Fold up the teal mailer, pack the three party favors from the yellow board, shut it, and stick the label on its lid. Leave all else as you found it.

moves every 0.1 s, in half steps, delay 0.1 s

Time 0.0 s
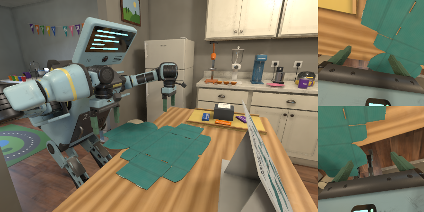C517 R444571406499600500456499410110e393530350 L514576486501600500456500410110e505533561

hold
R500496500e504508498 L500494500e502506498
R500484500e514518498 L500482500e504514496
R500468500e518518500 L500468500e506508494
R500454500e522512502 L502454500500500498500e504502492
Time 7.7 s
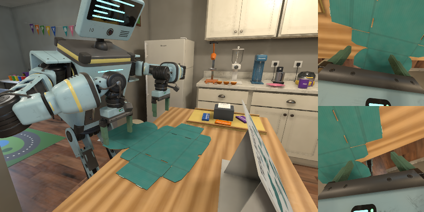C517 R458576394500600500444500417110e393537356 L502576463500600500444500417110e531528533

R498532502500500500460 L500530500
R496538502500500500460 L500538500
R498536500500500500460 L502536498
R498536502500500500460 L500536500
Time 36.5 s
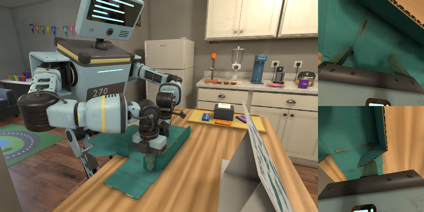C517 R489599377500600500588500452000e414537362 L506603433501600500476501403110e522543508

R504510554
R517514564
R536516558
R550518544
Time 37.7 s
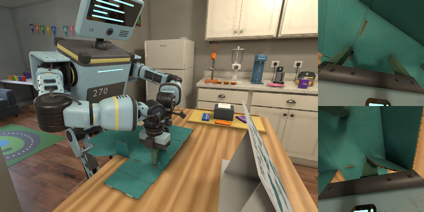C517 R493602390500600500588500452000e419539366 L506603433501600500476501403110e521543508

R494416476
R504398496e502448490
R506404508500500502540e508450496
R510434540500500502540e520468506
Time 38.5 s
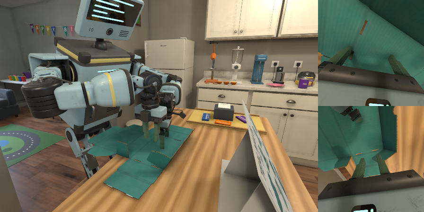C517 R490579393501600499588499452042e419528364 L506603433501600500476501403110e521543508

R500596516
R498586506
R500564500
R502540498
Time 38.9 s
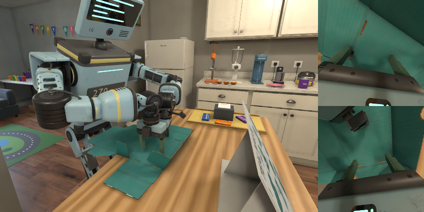C517 R490597399500600500588500452080e420538366 L506603433501600500476501403110e521543508

R502524498
R502514496
R502512496
R502514496
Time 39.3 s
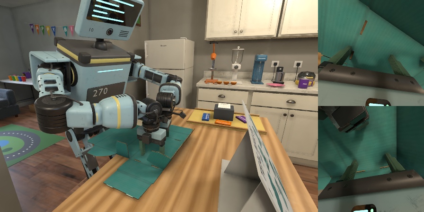C517 R490603399500600500588500452080e420541367 L506603433501600500476501403110e521543508

R502516498
R502522498
R502530498
R502532498
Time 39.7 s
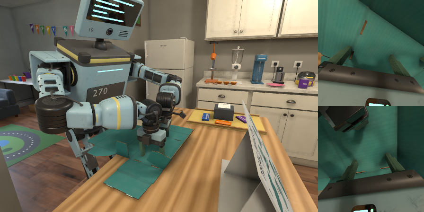C517 R490604399500600500588500452080e420541367 L506603433501600500476501403110e521543508

hold
hold
L506488500
L516444502500500502460e516466510
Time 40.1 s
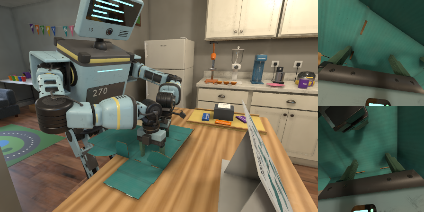C517 R490604399500600500588500452080e420541367 L506603433501600501476501403110e521543507

L544418508498504500460
L570424519498510502460
L586438525500512502460
L592446523500514500460
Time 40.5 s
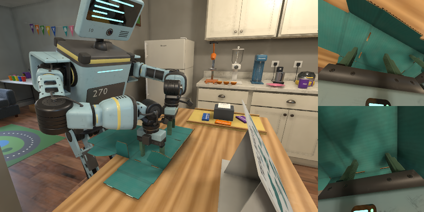C517 R490604399500600500588500452080e420541367 L517588437500600500472500404069e525536512

L596454515500514500460
L600464507500514500460
L602490489500514502467
L598516473502514500500e484490456
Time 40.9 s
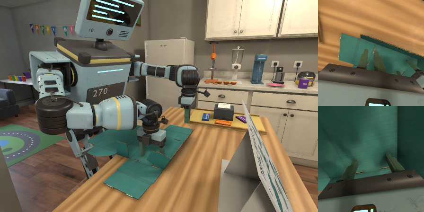C517 R490604399500600500588500452080e420541367 L534579440500600500463500407018e528529516

L570556473502512500500e482510456
L540588482500512500500e484532470
L516612494500510500500e486550486
L502604498
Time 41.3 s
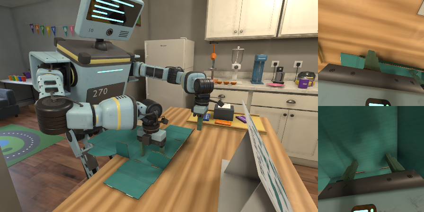C517 R490604399500600500588500452080e420541367 L550590436499600500454500411000e525531508

L486564510500502498500
L476516518
L478490524
L480488528
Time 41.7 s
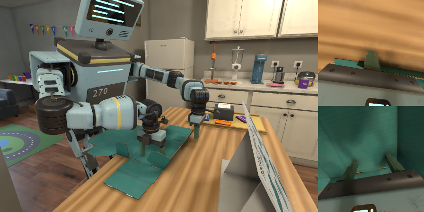C517 R490604399500600500588500452080e420541367 L546600439501600500452500412000e525538511

L478490524
L472492518
L460498518
L448502518e508500528
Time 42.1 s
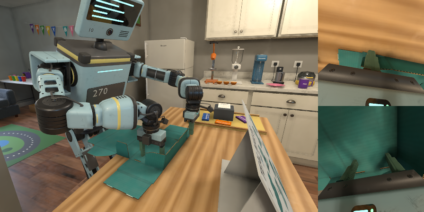C517 R490604399500600500588500452080e420541367 L540598444500600500452500412000e527538519

L446504510e504500518
L450506500e500502504
L448508482
L448510468
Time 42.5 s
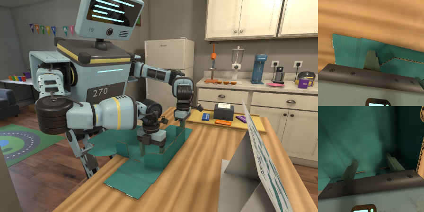C517 R490604399500600500588500452080e420541367 L528598446500600500452500412000e528538523

L456514450
L468518438
L487518434
L502514438
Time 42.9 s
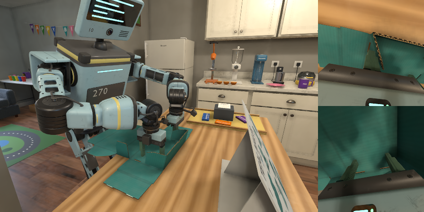C517 R490604399500600500588500452080e420541367 L519601435500600500452500412000e525540513

L508510460
hold
L502502520
L502502550
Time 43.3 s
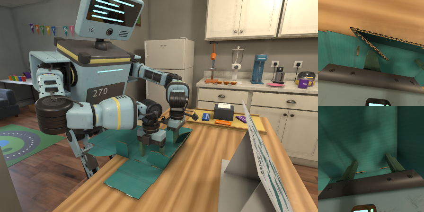C517 R490604399500600500588500452080e420541367 L519602429500600500452500412000e521541505

L523498572e531494574
L541494582e531488584
L521488584e527488586
L487484582
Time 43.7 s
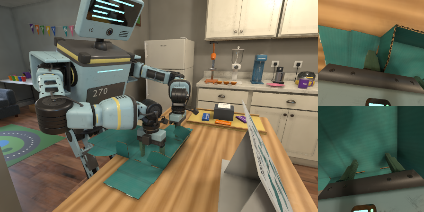C517 R490604399500600500588500452080e420541367 L524600445500600500452500412000e527540519

L467484580
L461486578
L451492574502500500500
L445498568
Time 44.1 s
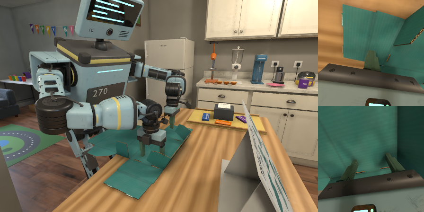C517 R490604399500600500588500452080e420541367 L516597463500600500452500412000e530539536

L442508562e498502546
L448518554e498504538
L466528532
L488538512
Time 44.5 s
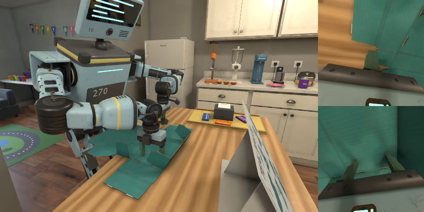C517 R490604399500600500588500452080e420541367 L503599475500600500452500412000e530539546

L500530500
L504518498
L504512496
L504512496
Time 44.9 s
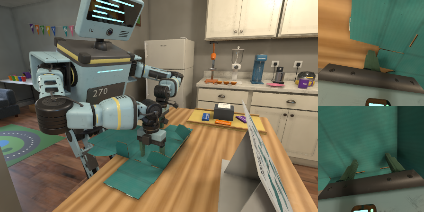C517 R490604399500600500588500452080e420541367 L502604476500600500452500412000e529542548

L502508498
hold
hold
L496504490
L490502484
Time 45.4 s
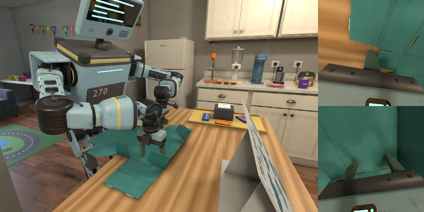C517 R490604399500600500588500452080e420541367 L503604476500600500452500412000e529543547

L490502484
L496498488
L500486492
L498472490
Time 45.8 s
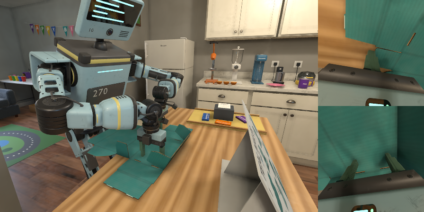C517 R490604399500600500588500452080e420541367 L501604474500600501452501412000e529543544

L496462486
L492456480
L488454472
L486456468
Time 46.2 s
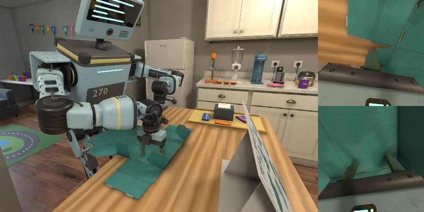C517 R490604399500600500588500452080e420541367 L500597472500600501452501412000e530540542

L498470490e504478494
L514494518
L524548532
L522596530
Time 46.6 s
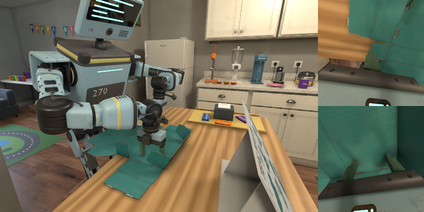C517 R490604399500600500588500452080e420541367 L500591472500600500452500412000e530536541

L510578510
R502532498 L498528490
L494488480
L494466478
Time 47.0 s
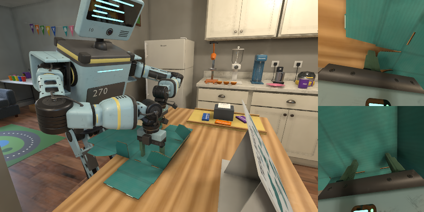C517 R490604399500600500588500452080e420541367 L501604474500600500452500412000e529543545

L486452466
L478448452
L469456436e501480426
L463472424e495486414
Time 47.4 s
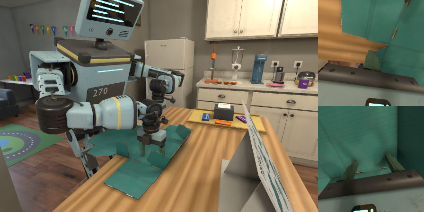C517 R490604399500600500588500452080e420541367 L497593467500600500452500412000e530540537

L463492424
L467510432498500502500
L474528444486500508500
L480540456472498516500
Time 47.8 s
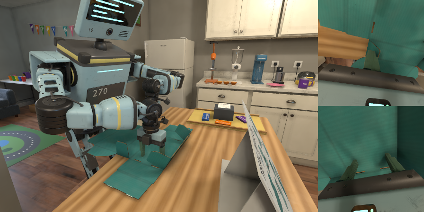C517 R490604399500600500588500452080e420541367 L488592452499600499452499412000e527539520

L488548470466498520500
L494548480468500518500
L500536488480500510500
L502510494496500502500
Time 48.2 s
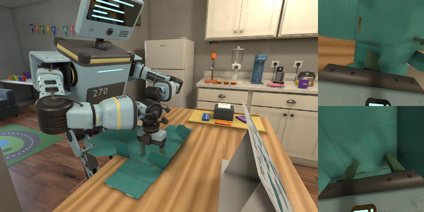C517 R490604399500600500588500452080e420541367 L485601446488596477454474415000e526549527

L506456502514500494500e510462472
L512406514526500486500e514426450
L526394538532502482500e516416464
R502524498 L534414558530500482536e514426490
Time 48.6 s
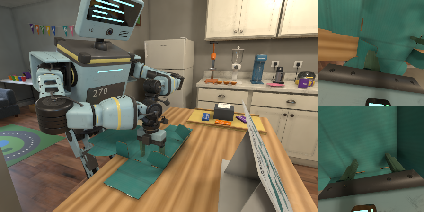C517 R490604399500600500588500452080e420541367 L487589448494599488453486413000e527543523

R504488502 L516452556514498478500
R508446508 L490488540496500472500
R508406512e510452494 L482516526488500468500
R510398510e514446496 L490530514484500468500
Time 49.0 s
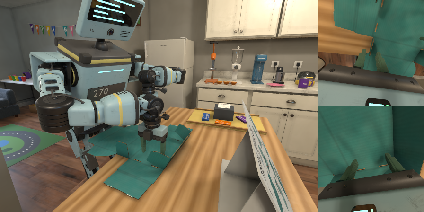C517 R491599400500600500588500452080e421539367 L489580458509599495452500412029e529533522

R532422492e526458510 L504540500482500470500
R562452474e540472524 L514544492484500472500
R582480461e552482534 L518544488484498472500
R580510457e554496540 L516540488484498472464
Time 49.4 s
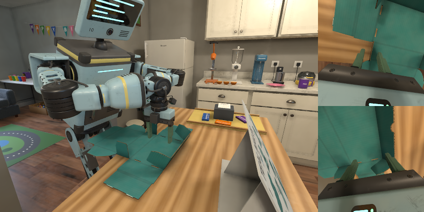C517 R500581397500600500588500452080e427530369 L489589458534592482452500412036e528535520

R558546468e538516534 L506524490490500482500
R526578486e516534522 L498508492
R486584506
R458562520 L500500498500500500500
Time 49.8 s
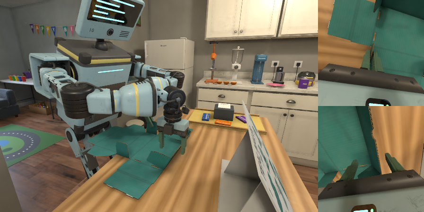C517 R510590392499600500588501452080e435532376 L491593456544587476452500412008e526539517

R454552524
R464544520
R476534514
R484524508
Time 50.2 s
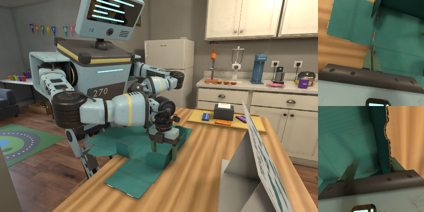C517 R502602396500600500588500452080e429539372 L490593456544587476452500412002e526539517

R492516504
R496512504
R498510502
R500514502
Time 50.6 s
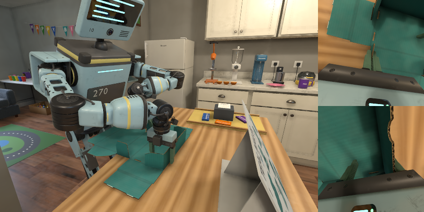C517 R500604397500600500588500452080e428541372 L491593456544587476452500412002e526539517

R500518502
R498522502
R498524502
hold
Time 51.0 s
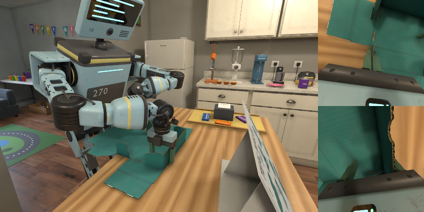C517 R500604397499600500588501452080e428541372 L491593456544587476452500412002e526538517

hold
L510496494508500514500
L520492490516500528500
L528494486518500532500
